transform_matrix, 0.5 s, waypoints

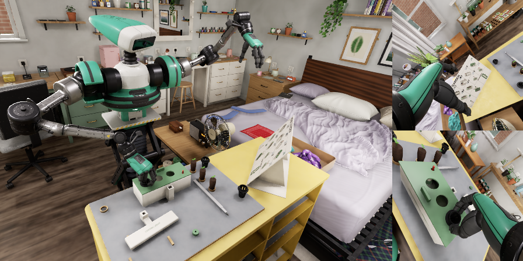R 402 -123 908, 0 0 -100, 87 49 0, 37, tips 15 19 125, 24 71 126, 6 70 124, -10 43 56, -22 42 51. L 369 469 1358, 0 0 -100, -100 0 0, 96, tips 15 12 123, 24 -105 124, 6 -106 125, -10 -40 66, -21 -39 59. Base. Camera 1116 -424 1583, -69 54 -48, 59 80 6
right matrix: -0.493 0.870 -0.001 0.402 0.870 0.493 -0.005 -0.123 -0.004 -0.003 -1.000 0.908; gripper: 0.037; thumb: 0.015 0.019 0.125; index: 0.024 0.071 0.126; middle: 0.006 0.070 0.124; ring: -0.010 0.043 0.056; little: -0.022 0.042 0.051
left matrix: -0.001 -1.000 0.004 0.369 -1.000 0.001 0.002 0.469 -0.002 -0.004 -1.000 1.358; gripper: 0.096; thumb: 0.015 0.012 0.123; index: 0.024 -0.105 0.124; middle: 0.006 -0.106 0.125; ring: -0.010 -0.040 0.066; little: -0.021 -0.039 0.059
base: 0.000 0.000 0.000

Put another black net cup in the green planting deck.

right matrix: -0.493 0.870 -0.002 0.402 0.870 0.493 -0.005 -0.123 -0.004 -0.004 -1.000 0.908; gripper: 0.049; thumb: 0.015 0.015 0.125; index: 0.024 0.079 0.126; middle: 0.006 0.079 0.125; ring: -0.010 0.042 0.064; little: -0.022 0.040 0.057
left index: 0.023 -0.106 0.124; little: -0.021 -0.039 0.060
